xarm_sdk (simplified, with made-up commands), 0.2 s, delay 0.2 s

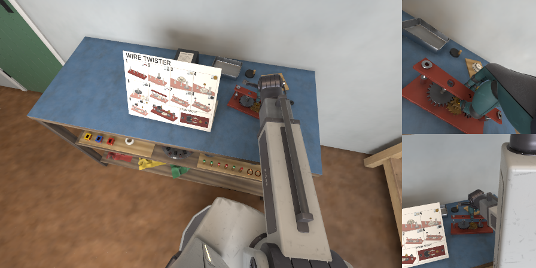R 628 301 939, -2 4 -100, 100 10 -1, 25, tips 13 25 122, 24 64 123, 6 65 123, -8 29 65, -17 31 57. Base. Head 34 63. Camera 6 208 1663, 37 26 -89, 57 -82 0
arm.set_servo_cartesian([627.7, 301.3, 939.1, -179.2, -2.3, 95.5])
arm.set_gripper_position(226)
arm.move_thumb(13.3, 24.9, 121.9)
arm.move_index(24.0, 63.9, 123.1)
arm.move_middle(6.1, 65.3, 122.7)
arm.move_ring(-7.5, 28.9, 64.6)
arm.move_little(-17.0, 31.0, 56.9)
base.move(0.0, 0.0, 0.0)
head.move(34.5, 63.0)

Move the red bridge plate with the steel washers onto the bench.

arm.set_servo_cartesian([629.8, 297.1, 942.3, -179.3, 1.5, 92.3])
arm.set_gripper_position(93)
arm.move_thumb(17.3, 43.9, 115.9)
arm.move_index(22.4, 53.3, 120.9)
arm.move_middle(5.4, 57.2, 119.7)
arm.move_ring(-8.5, 28.9, 62.6)
arm.move_little(-16.5, 31.1, 57.5)
base.move(0.0, 0.2, 0.0)
